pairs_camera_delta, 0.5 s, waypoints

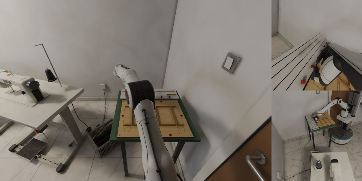R 21 44 983, 0 81 58, 98 -10 14, 6, tips 25 47 154, 25 87 157, 9 61 104, -14 58 92, -31 55 83. Base. Head -23 36. Camera 1473, 0 -81 -59

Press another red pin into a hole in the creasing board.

position x=-2 y=+20 z=+20 rotation rx=+0.3 ry=-0.2 rz=+0.1 grip=-1 thumb thumb_x=+0 thumb_y=+0 thumb_z=+0 index index_x=+1 index_y=+0 index_z=+0 middle middle_x=+0 middle_y=+0 middle_z=+1 ring ring_x=+0 ring_y=-1 ring_z=+3 little little_x=+1 little_y=+1 little_z=+1 | base forward=+0 left=+0 turn_left=+0.0
